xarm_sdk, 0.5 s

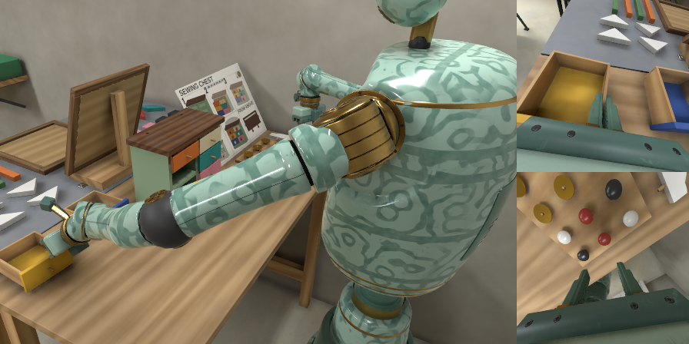R 430 -367 117, -12 7 -99, -31 -95 -3, 50. L 666 426 42, 75 6 -66, 9 -100 0, 4. Base. Camera -166 798 716, 49 -72 -49, -81 -59 5
right.set_servo_cartesian([429.5, -367.4, 117.3, -178.1, 7.7, -17.6])
right.set_gripper_position(386)
left.set_servo_cartesian([666.0, 425.5, 42.3, 179.9, -48.4, 5.0])
left.set_gripper_position(35)
base.move(0.0, 0.0, 0.0)

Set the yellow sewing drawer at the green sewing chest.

right.set_servo_cartesian([429.0, -367.6, 117.6, -178.1, 7.7, -17.6])
left.set_servo_cartesian([596.4, 361.7, 89.4, 178.0, -52.8, 7.2])
left.set_gripper_position(4)
base.move(0.0, 0.1, 0.0)
